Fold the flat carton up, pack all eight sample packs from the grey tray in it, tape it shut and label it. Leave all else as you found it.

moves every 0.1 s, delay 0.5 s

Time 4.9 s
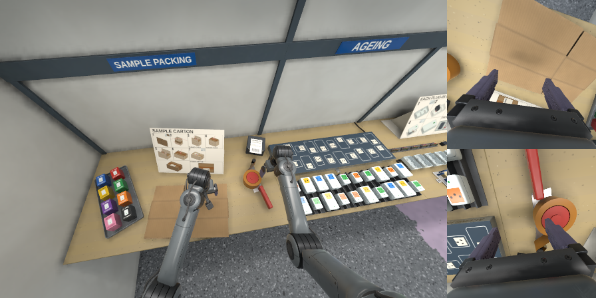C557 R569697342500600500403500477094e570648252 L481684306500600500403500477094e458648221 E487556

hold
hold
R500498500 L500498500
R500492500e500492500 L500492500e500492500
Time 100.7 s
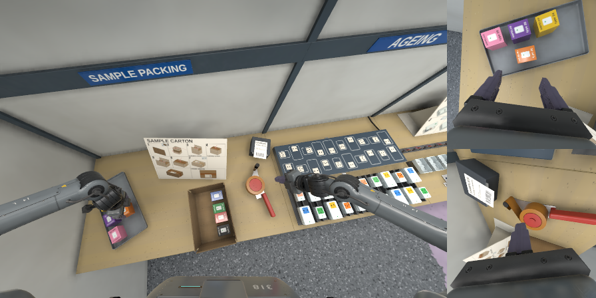C568 R571690291459586530534545418000e644589226 L376694255471595486475507597079e359575226 E500567

L496523498
hold
hold
hold
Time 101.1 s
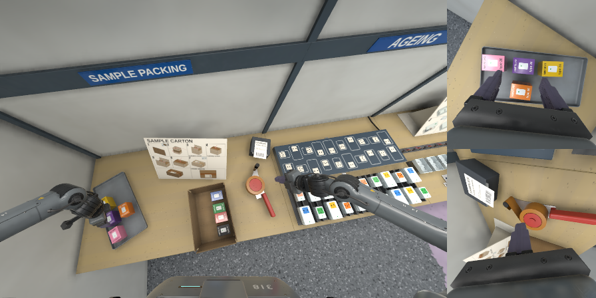C568 R571690291459586530534545418000e644589226 L353703245470593478444501583079e358577223 E500567

hold
hold
L499512499
L499524499
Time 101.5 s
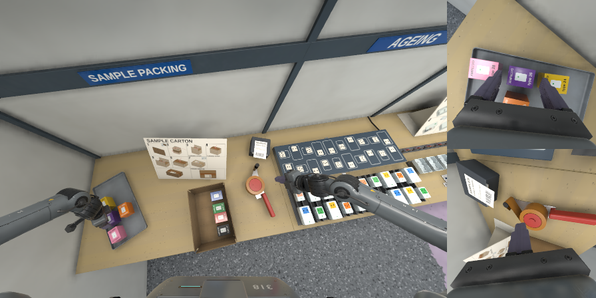C568 R571690291459586530534545418000e644589226 L351711244469593478441500581079e359580226 E500567

L501525499
L500519500
L499511500
L500506500501500499479
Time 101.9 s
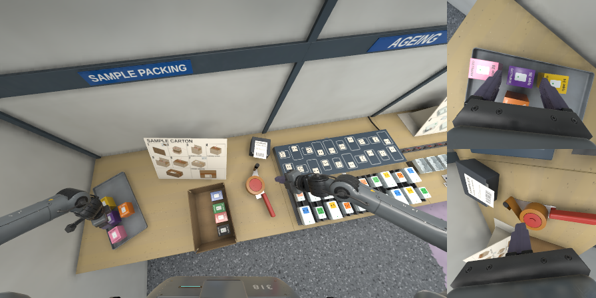C568 R571690291459586530534545418000e644589226 L351711244469593478442500581079e360582227 E500567

hold
hold
hold
hold
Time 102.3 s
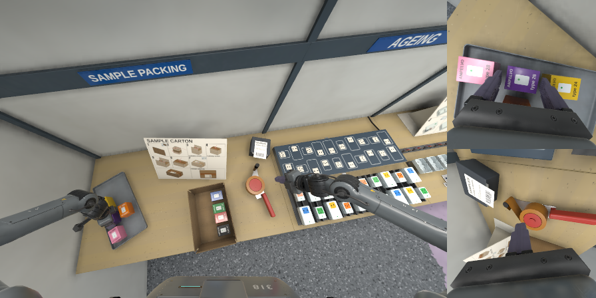C568 R571690291459586530534545418000e644589226 L351721244469593478442500581079e363587232 E500567

hold
L500497500
L500478500500500500493
L500457500500501500500
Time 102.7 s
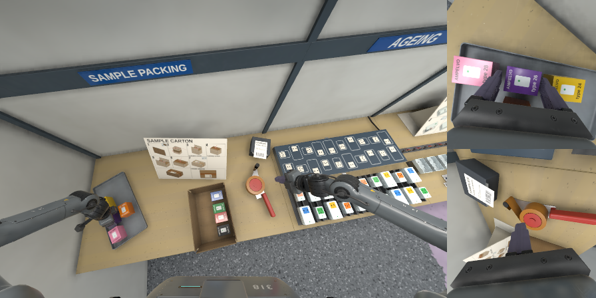C568 R571690291459586530534545418000e644589226 L351722244470593479442500581065e362587232 E500567

L504448503499503500500
L512450507499506499500
L528459516499514498500
L542468523498521497500
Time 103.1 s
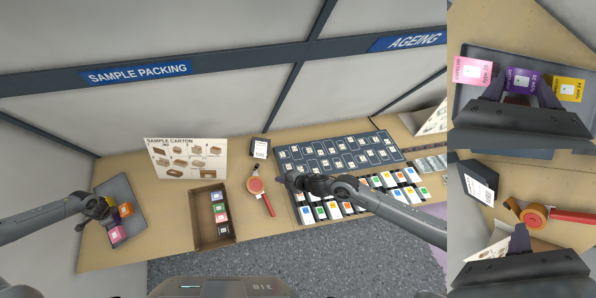C568 R571690291459586530534545418000e644589226 L351720244470593478442500581063e361585229 E500567

L550473528498524496500
L551475530498525496500
L551475530498526496500e505502527
L552475529498526496500e507502531
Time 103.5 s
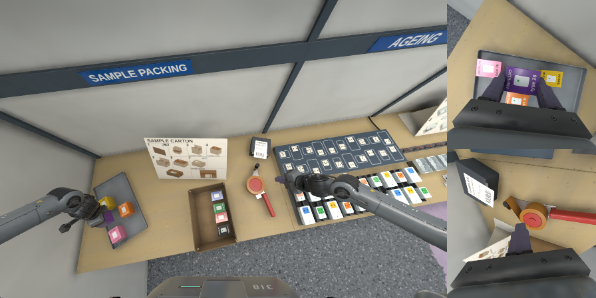C568 R571690291459586530534545418000e644589226 L355699246470593481448501585063e357574218 E500567

L551475529498526496500e509501534
L552476527498525496500e512500538
L554477525499525496500e516492544
L556480521499526496500e523482551
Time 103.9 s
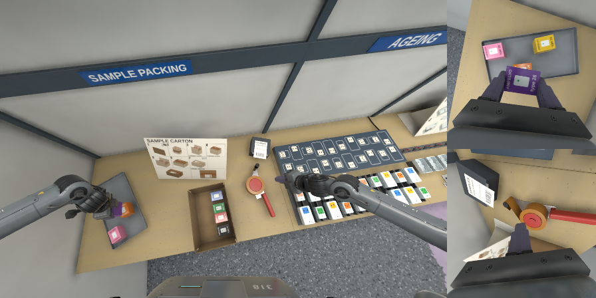C568 R571690291459586530534545418000e644589226 L376686258469595490483505598063e358575225 E500567

L558486513498526496500e527482552
L562493505498526495500e533489549
L563499497498525495500e538493548
L563501492498524496500e543500547
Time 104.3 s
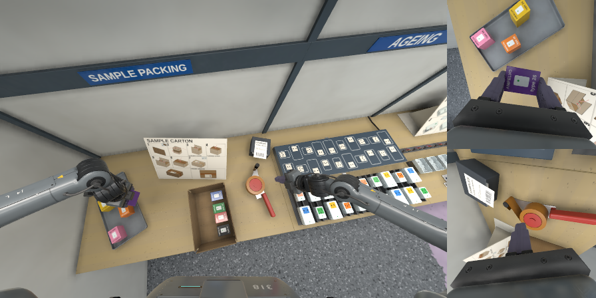C568 R571689291459586530534545418000e644589225 L400675270473596499522507597063e364574242 E500567

L563503490498523496500e548506543
L564504490498523496500e555502542
L563503490499523496500e559498538
L563503490499524496500e560502530
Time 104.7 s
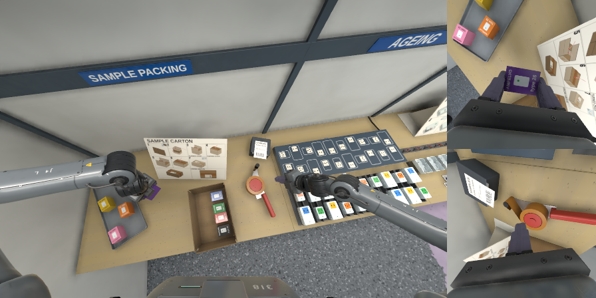C568 R571689291459586530534545418000e644589225 L426670275480598506559507580063e379568265 E500567

L563503489498524496500e555509522
L559503489498522496500e551509515
L536501494499513497500
L512500498
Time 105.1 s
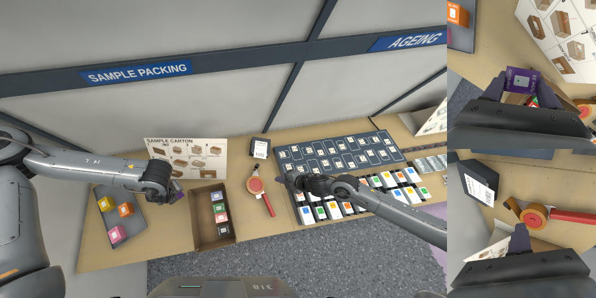C568 R571690291459586530534545418000e644588226 L454672271489599509584505554063e404569284 E500567

hold
hold
L499518501501500500500
L497536501503500502500
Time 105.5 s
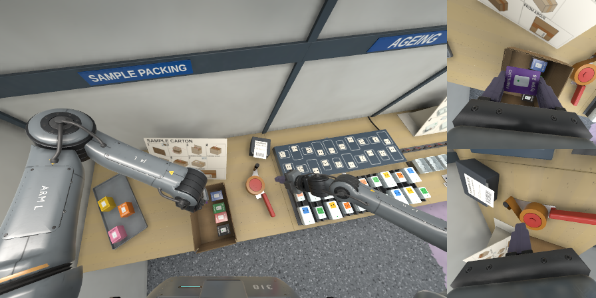C568 R571690291459586530534545418000e644589226 L480673266497600509597500523063e425572291 E500567

L493542502508500504500
L489540504512501506500
L486539505514501508500
L487538504514500508500
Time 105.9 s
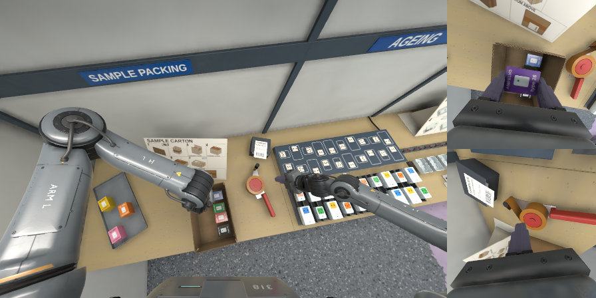C568 R571689291459586530534545418000e644589226 L481674266498600510598500521063e425574291 E500567

L492538503510500505500e526530491
L496539502506501503500
L498537502e498530487
L499533500e484531485
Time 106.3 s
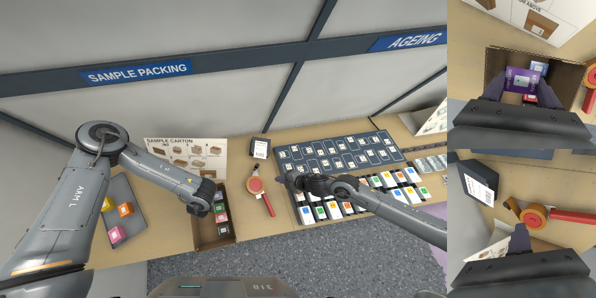C568 R571689291459586530534545418000e644589226 L477692267491597522598504521063e435588289 E500567

L499526500e482525487
L500518500500500499510e486518489
L500509500500500500508e491509494
hold
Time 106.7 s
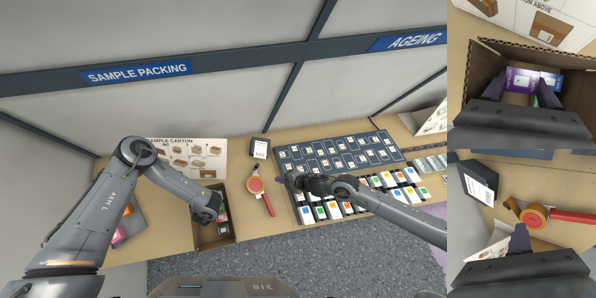C568 R571689291459586530534545418000e644589226 L474710269484592535597509521063e441602285 E500567

hold
hold
hold
hold
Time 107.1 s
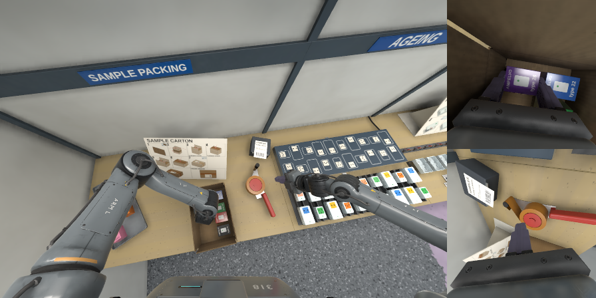C568 R571689291459586530534545418000e644588226 L474720269484592535597509521063e435610280 E500567

hold
L500476500500500499500e489495502
L502452499498499498500e484485507
L506442499493499496500e490463518
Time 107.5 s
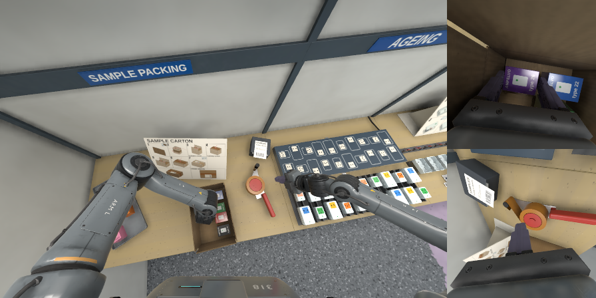C568 R571690291459586530534545418000e644589226 L474720269484592535597509521071e435610280 E500567

L511440497488499494500e491446523
L510438497485498492500e484434520
L502441496485496492503e473439510
L477460501490488495500e456459496
L452481506495480499505
